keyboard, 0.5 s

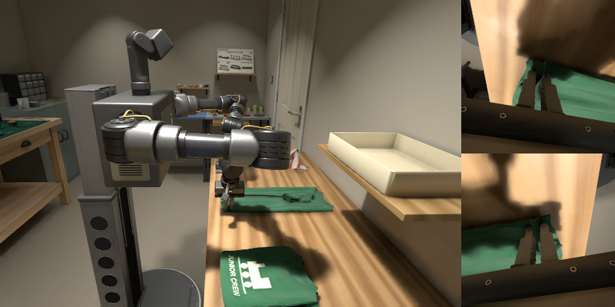R 5 548 881, -2 97 26, -100 0 -5, 8. L 0 548 1034, 2 97 -26, 100 0 5, 9. Base. Camera 566, 1 34 94, 100 -2 0

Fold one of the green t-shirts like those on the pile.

R> s1 x1 L> x5
